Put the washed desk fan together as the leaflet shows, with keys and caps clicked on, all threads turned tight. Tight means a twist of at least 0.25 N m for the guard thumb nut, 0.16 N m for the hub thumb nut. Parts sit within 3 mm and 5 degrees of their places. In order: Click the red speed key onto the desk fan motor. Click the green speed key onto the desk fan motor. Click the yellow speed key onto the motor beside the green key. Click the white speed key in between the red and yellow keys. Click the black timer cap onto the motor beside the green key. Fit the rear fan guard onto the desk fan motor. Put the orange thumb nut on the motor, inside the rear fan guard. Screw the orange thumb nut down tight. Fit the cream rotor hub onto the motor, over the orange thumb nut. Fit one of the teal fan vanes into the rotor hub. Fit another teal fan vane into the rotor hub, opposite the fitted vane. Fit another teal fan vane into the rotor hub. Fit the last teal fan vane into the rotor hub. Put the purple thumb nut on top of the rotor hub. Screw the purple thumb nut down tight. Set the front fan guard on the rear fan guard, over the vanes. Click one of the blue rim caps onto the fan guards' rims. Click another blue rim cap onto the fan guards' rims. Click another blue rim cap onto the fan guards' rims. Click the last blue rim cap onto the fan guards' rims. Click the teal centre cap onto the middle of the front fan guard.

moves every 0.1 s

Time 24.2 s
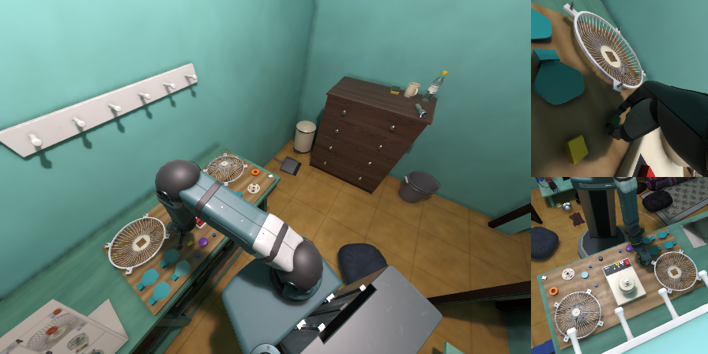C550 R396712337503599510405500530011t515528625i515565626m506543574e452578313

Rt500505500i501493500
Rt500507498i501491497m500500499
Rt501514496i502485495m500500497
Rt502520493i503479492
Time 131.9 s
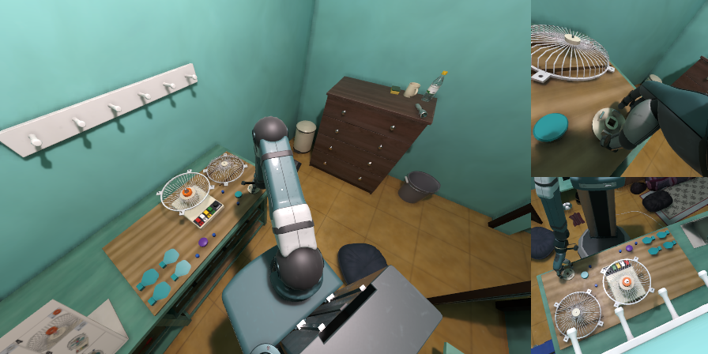C550 R482710409473596502510500599042t515508624i515586626m506543574e503576353

R499506500
Rt500506500i500496500
Ri500495500
Rt500502500
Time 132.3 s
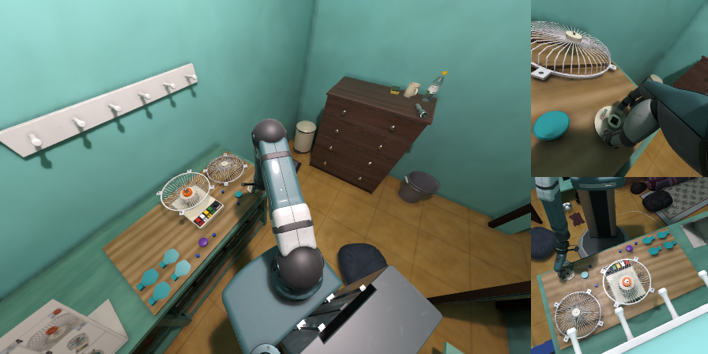C550 R482711409473596503510500599034t515514624i515581626m506543574e503577354

Rt500501500i500497500m500500499
R500500500500497498500t500502500m500500497
R499500501500491493500t500504500i500497500
R498500501500485489500m500500497
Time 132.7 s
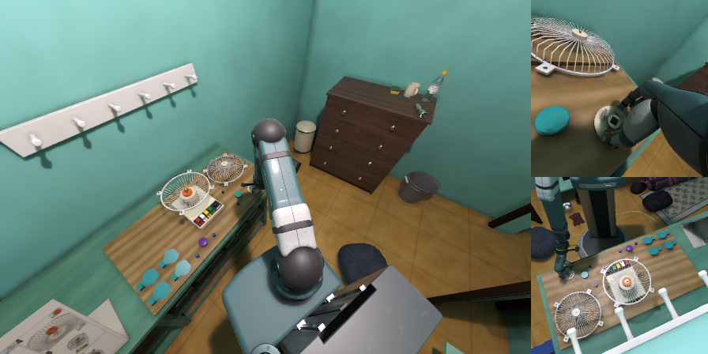C550 R482711409479598501502500600034t515514625i515581626m506543572e502577354

R497500501500481486500i500496500m500500497
R497500500501479485500t500504499
R497500499503478485500m500500498
R497500499503480486500
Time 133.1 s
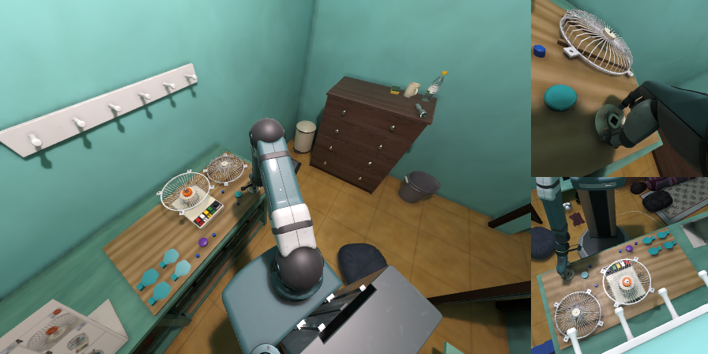C550 R482711409501600501472499596033t516514624i515581626m506543569e501576353

R497500499503483489500
R498500499502489493500t500502500i501498500
R499500499501495497500t500500501i501500500
R499500500500498499500t500498500i500502500
